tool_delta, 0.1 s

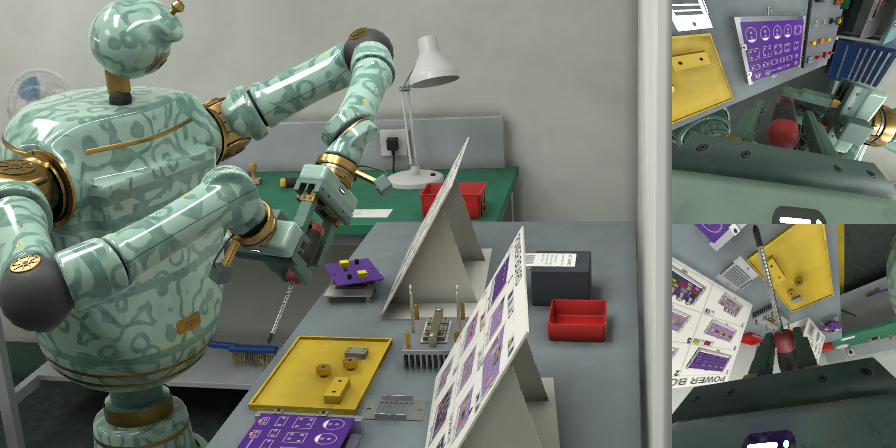R -106 511 1462, 34 77 54, -84 0 54, 26. L -86 483 1491, -39 71 -58, -38 -70 -60, 56. Base. Camera 754, -2 29 96, 100 8 0

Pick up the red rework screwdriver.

R500500500500500500474 L500501508500500500500 B500500500
